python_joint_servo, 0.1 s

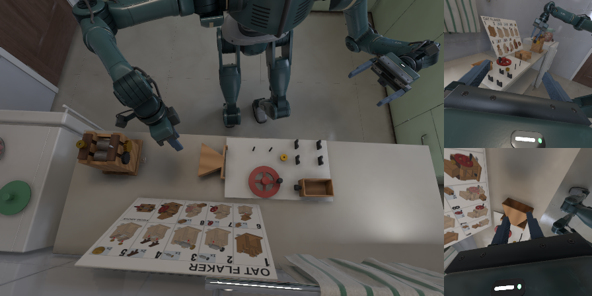R joints 111 75 -99 103 -79 83 103, 463 -366 172, 25 18 -95, -93 -22 -29, 35. L joints 1 33 22 122 -67 76 -53, 389 218 190, 35 -93 -7, -93 -34 -10, 110. Torso joints 306. Base. Camera 673 -250 739, -29 2 -96, 14 99 -2
right.servo_j([1.942, 1.317, -1.723, 1.796, -1.385, 1.441, 1.806])
right.gripper.move(0.035)
left.servo_j([0.024, 0.579, 0.390, 2.126, -1.175, 1.326, -0.933])
left.gripper.move(0.110)
torso.move(0.306)
base.move(0.000, 0.000, 0.000)

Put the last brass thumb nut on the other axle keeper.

right.servo_j([1.889, 1.268, -1.699, 1.895, -1.420, 1.331, 1.581])
